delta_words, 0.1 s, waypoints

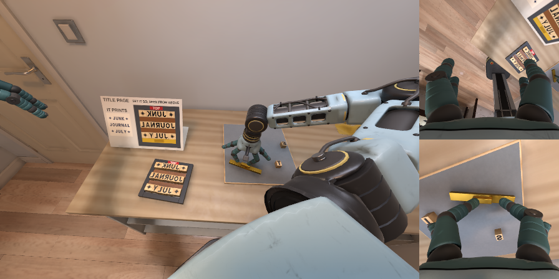R 145 539 350, 0 100 0, -95 0 32, 32, tips 19 -24 131, 19 24 131, -19 94 113, -19 -94 113. L -438 220 236, 0 100 0, 81 0 59, 112, tips 19 66 131, 19 -66 131, -19 -66 131, -19 66 131. Base. Head -36 50. Camera 602, 0 77 64, 100 0 0

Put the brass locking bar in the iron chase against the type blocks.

R right 18 away 4 cw 4 open 1t500499500i500500500m500500500r500500500 L left 1 tipaway 0 B500500500 E501500
